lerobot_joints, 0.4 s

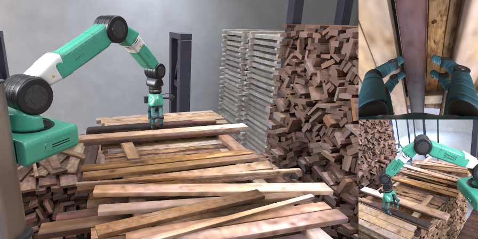R joints 8 55 79 0 46 127, 638 -85 71, 0 0 -100, -71 -71 0, 56, tips 18 -37 146, 18 36 146, -18 35 146, -18 -37 146. Torso joints 861. Camera -522 -881 542, 83 47 -31, 50 -86 2
{"j1.pos": 8.4, "j2.pos": 55.5, "j3.pos": 78.6, "j4.pos": 0.1, "j5.pos": 45.7, "j6.pos": 126.7, "grip.pos": 45, "thumb_x.pos": 18.4, "thumb_y.pos": -36.8, "thumb_z.pos": 146.4, "index_x.pos": 18.4, "index_y.pos": 35.5, "index_z.pos": 146.3, "middle_x.pos": -18.4, "middle_y.pos": 35.3, "middle_z.pos": 146.3, "ring_x.pos": -18.4, "ring_y.pos": -36.9, "ring_z.pos": 146.2, "t1.pos": 861.0}

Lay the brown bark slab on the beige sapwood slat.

{"j1.pos": 8.2, "j2.pos": 56.3, "j3.pos": 78.0, "j4.pos": 0.0, "j5.pos": 45.6, "j6.pos": 126.9, "grip.pos": 44, "thumb_x.pos": 18.4, "thumb_y.pos": -35.8, "thumb_z.pos": 146.3, "index_x.pos": 18.4, "index_y.pos": 35.9, "index_z.pos": 146.3, "middle_x.pos": -18.4, "middle_y.pos": 35.6, "middle_z.pos": 146.3, "ring_x.pos": -18.4, "ring_y.pos": -36.5, "ring_z.pos": 146.2, "t1.pos": 860.9}
